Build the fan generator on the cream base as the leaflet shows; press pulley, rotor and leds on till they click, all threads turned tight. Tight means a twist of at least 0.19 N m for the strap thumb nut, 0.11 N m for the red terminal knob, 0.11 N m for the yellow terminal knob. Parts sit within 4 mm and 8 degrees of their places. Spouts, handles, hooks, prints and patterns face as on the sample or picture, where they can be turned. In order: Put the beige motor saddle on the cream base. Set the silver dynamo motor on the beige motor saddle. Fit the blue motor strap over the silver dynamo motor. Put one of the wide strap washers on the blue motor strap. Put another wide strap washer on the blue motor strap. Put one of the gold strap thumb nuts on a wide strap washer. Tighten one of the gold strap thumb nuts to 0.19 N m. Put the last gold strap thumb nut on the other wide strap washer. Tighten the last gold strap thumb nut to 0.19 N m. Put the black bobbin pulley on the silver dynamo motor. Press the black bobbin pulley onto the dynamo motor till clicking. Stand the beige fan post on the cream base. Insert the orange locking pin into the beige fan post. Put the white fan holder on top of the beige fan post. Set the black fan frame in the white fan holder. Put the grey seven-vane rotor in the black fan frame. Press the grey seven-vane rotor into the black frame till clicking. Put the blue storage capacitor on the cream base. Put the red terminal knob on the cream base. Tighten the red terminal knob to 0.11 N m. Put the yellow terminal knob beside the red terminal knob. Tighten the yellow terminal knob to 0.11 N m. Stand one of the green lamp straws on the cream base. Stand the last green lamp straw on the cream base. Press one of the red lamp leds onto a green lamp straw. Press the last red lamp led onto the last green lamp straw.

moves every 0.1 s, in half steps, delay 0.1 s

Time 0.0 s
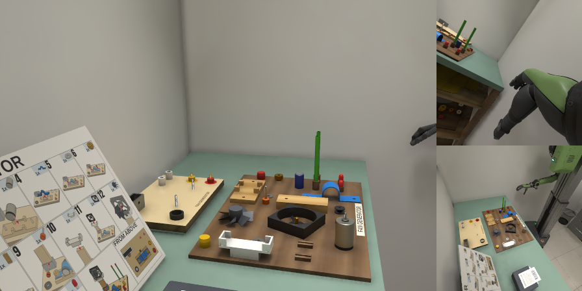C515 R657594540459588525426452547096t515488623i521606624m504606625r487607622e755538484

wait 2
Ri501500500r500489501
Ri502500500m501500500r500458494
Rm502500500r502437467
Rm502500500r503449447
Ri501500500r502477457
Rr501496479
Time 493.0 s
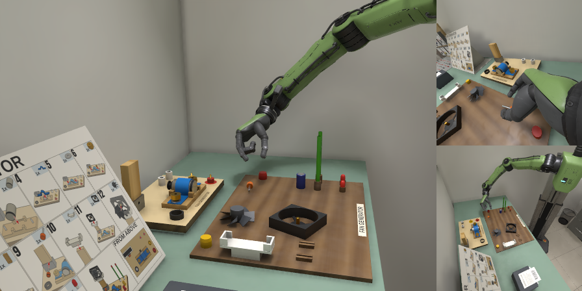C515 R520583514511566425401514498019t515523624i515571626m506543574r490541566e592503539

hold
hold
R500500500
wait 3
R500496500
R500494498
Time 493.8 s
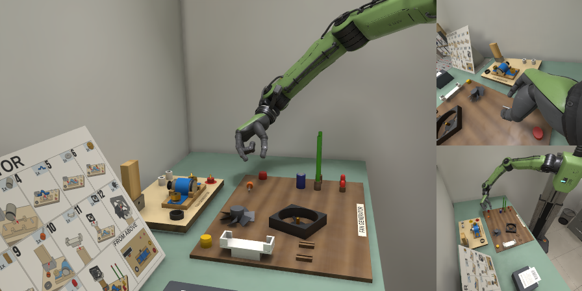C515 R520583514511566425401515498019t515523624i515571626m506543574r490541566e592503539

hold
hold
hold
hold
R502520502504506503500
R504538503509512507500
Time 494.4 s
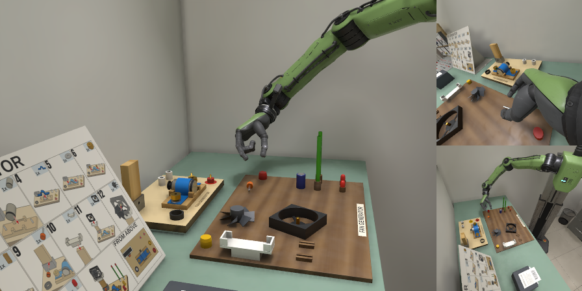C515 R520583514511566426401514498019t515523624i515571626m506543574r490541566e592503539

R506544501509514507500
R504538501509512507500
R502524500505508505500
R500510500
hold
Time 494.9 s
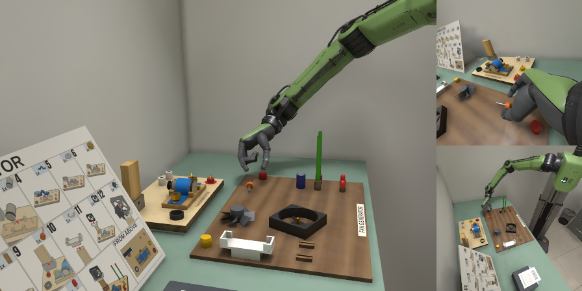C515 R521592515500571429401509508019t515523624i515571626m506543574r490541566e597508539

hold
R492484503496498501500
R485468504492494503500
R483462504489492505500
R486468502492494503500
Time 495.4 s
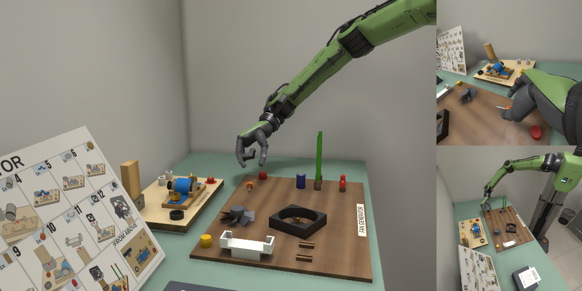C515 R518586515501567426400507504019t515523624i515571626m506543574r490541566e595507539

R492482503
R498492500
hold
hold
R500500500500500502500
hold
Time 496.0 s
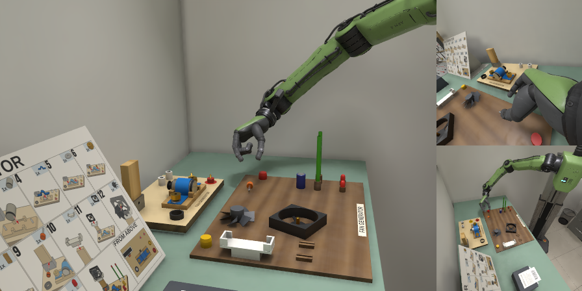C515 R517584515502566425400507503019t515523624i515571626m506543574r490541566e594507538

R500504500500500500500
R500518500e500516500
R500532500e500532500
R500540500e500540500
R500532500e500532500
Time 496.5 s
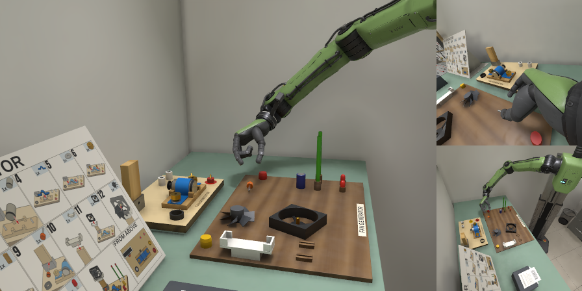C515 R517590515502566425400507503019t515523624i515571626m506543574r490541566e594513538

R500516500e500518500
hold
hold
hold
hold
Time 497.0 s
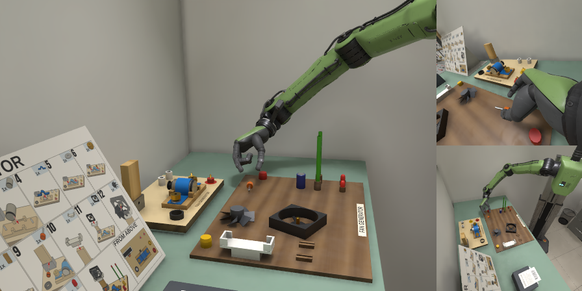C515 R517592515502566425400506503019t515523624i515571626m506543574r490541566e594515538

R501512496504504503500
R499522492506506503500
R500530488507508505500
R500532488507510505500
R502532488505510505500
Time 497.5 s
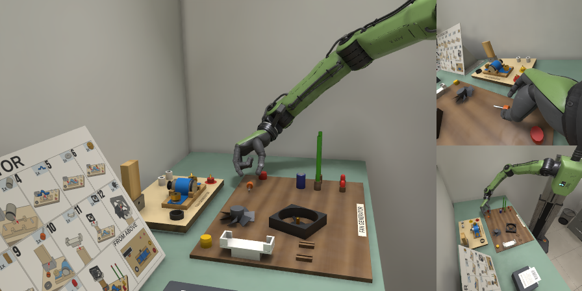C515 R517598514496569428400503509019t515523624i515571626m506543574r490541566e597518538

R501526490503508505500
R501520492503506505500
R499516494504504503500
hold
R500502500500502500500
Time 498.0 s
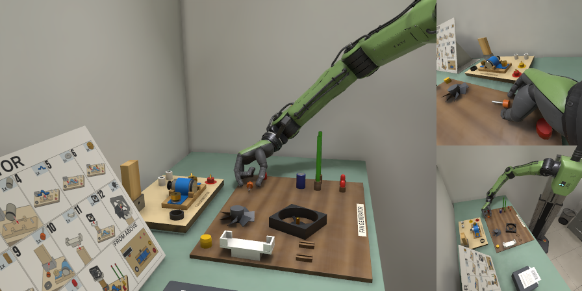C515 R517603512490571430401500514019t516523624i515571625m506543574r490541566e599523538

hold
Rt499505500i500495500
hold
Ri499494500
Rt499505500i500494500
